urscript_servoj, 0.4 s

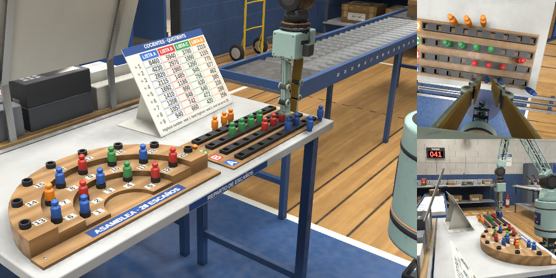R joints 0 28 140 4 11 -5, 515 3 937, 0 2 -100, 0 -100 -2, 34. Torso joints 150. Base. Camera -307 1374 1487, 59 -71 -39, -76 -64 0
servoj([0.0049, 0.4956, 2.4490, 0.0777, 0.1968, -0.0803])
rq_move(206)
set_torso([0.150])
set_base([0.000, 0.000, 0.0000])

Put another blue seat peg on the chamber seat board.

servoj([-0.0041, 0.5221, 2.4484, 0.0080, 0.1731, -0.0047])
